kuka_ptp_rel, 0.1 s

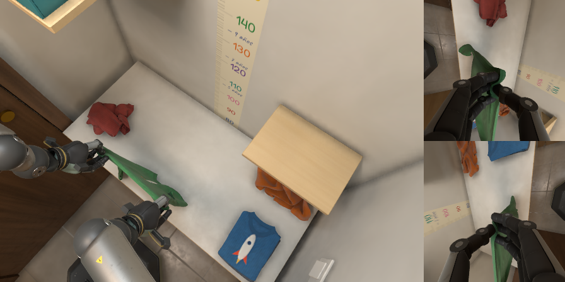R joints 105 34 -112 127 -72 -27 1, 517 -133 371, 48 1 -87, -87 -1 -48, 0, tips 0 -6 142, 23 4 144, 0 12 147, -23 5 145. L joints 106 33 -113 127 -71 -27 2, 517 129 368, 48 -1 -88, 88 0 48, 0, tips 0 5 143, 23 -3 144, 0 -13 148, -23 -2 144. Torso joints 936. Base. Camera 523 -301 1176, 28 21 -94, 62 -79 1

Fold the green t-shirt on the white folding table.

R: PTP_REL {A1 2.97, A2 -0.26, A3 -0.49, A4 1.64, A5 -0.20, A6 0.35, A7 1.81}
R: GRIP(0.0)
L: PTP_REL {A1 2.75, A2 -0.29, A3 -0.17, A4 1.47, A5 -0.53, A6 0.55, A7 1.77}
L: GRIP(0.5)
SET_torso({t1 -0.8})
